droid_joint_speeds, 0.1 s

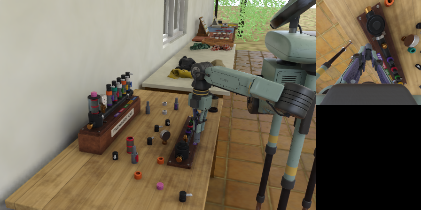R joints -95 109 67 136 61 91 83, 503 108 943, 0 1 -100, 79 -61 0, 13. Torso joints 617. Base. Camera 559 1189 1459, 10 -93 -36, -99 -12 2

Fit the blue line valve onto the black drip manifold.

[0.76, -0.06, -0.24, 0.05, -0.15, 0.16, -0.18, 0.95, -0.004, 0.000, 0.000, 0.00]
